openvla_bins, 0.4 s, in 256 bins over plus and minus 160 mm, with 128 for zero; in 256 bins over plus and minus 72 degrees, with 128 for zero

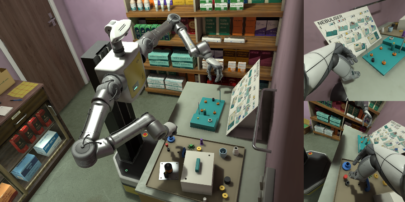R 89 199 1401, 4 64 77, 62 -62 48, 14, tips 15 29 134, 17 72 135, 7 47 80, -11 43 71. L 421 -148 1692, 1 93 36, -72 -24 65, 32, tips 15 -27 134, 25 -74 136, 7 -75 135, -11 -43 71. Base. Camera 1168, -18 -74 -65

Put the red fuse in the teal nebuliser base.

124 150 142 128 128 128 35 128 128 128 128 128 128 128 128 128 128 128 128 128 128 128 128 128 128 77 128 128 128 128 128 128 128 128 128 128 128 128 128 128 128
